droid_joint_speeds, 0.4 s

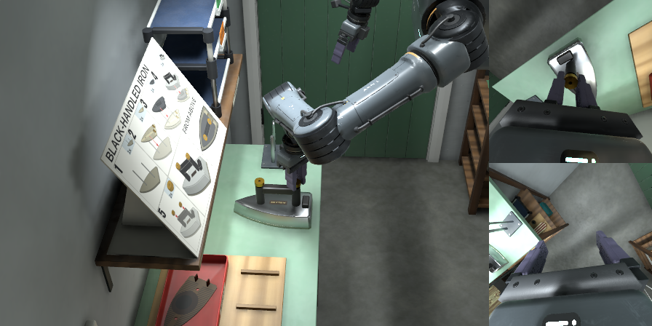R joints 0 100 -49 142 -31 -37 -34, 245 -370 1021, 27 0 -96, -47 -87 -13, 94. L joints 66 32 -100 101 -71 -24 115, 381 134 930, 0 0 -100, 68 73 0, 25. Torso joints 672. Base. Camera 325 1468 2178, 11 -74 -66, -99 -9 -6

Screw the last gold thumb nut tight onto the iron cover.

[0.00, 0.01, 0.00, 0.01, -0.01, 0.00, 0.01, 0.00, 0.25, -0.05, -0.33, 0.04, 0.20, 0.16, -2.14, 1.00, -0.004, 0.000, 0.000, 0.000]
